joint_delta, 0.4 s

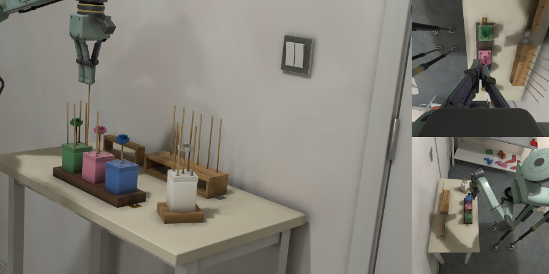R joints -72 113 51 116 50 111 30, 543 30 280, 1 1 -100, 100 1 1, 2. Torso joints 617. Base. Camera -317 -1263 520, 68 69 -23, 72 -68 8

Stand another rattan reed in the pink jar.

R501496503508499495495498 B500500500
